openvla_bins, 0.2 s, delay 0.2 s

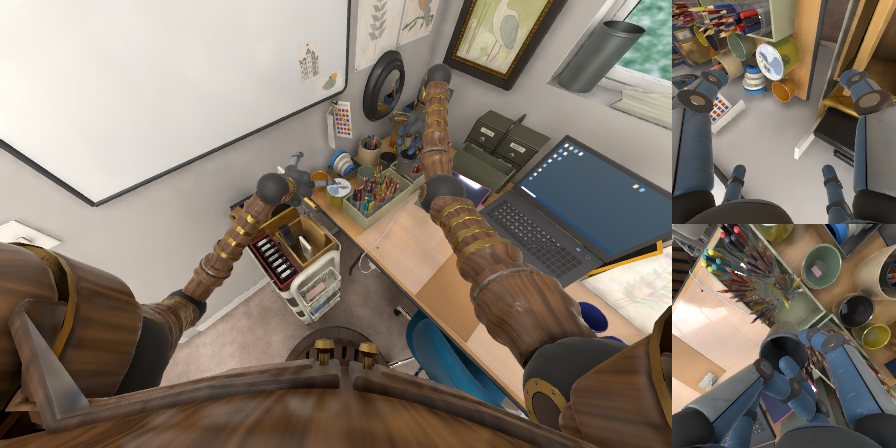R 307 -298 941, -5 57 82, 76 -51 41, 0, tips 0 33 119, 42 0 187, 0 4 169, -43 -1 187. L -121 -147 844, 14 -21 97, 9 98 19, 195, tips 0 110 179, 110 0 179, 0 -110 179, -110 0 179. Camera 920, 0 -53 -85

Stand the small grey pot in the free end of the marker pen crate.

123 134 152 128 128 128 0 128 128 128 128 128 128 128 128 128 128 128 128 128 128 128 128 128 128 255 128 128 128 128 128 128 128 128 128 128 128 128
